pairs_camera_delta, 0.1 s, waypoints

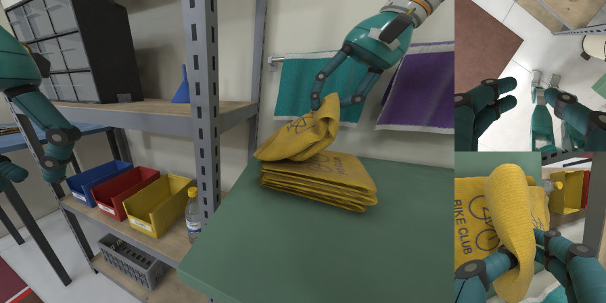R 193 -97 316, -46 71 53, -78 -61 14, 0, tips 0 -11 146, 12 6 147, -12 6 148. L -228 24 176, 0 93 38, 99 -6 16, 29, tips 0 24 145, 12 -23 146, -12 -23 146. Base. Head -2 22. Camera 1075, 0 -93 -37

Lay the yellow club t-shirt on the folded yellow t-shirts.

R: position x=+11 y=+12 z=-1 rotation rx=+1.2 ry=-1.5 rz=+3.7 thumb thumb_x=+0 thumb_y=+24 thumb_z=-13 index index_x=+0 index_y=-19 index_z=-10 middle middle_x=+0 middle_y=-20 middle_z=-10 | L: position x=+0 y=+0 z=+0 grip=+1 thumb thumb_x=+0 thumb_y=+1 thumb_z=+0 index index_x=+0 index_y=+0 index_z=+0 middle middle_x=+0 middle_y=+0 middle_z=+0 | base forward=-1 left=-1 turn_left=+0.0 | head pan=-0.5 tilt=+0.7
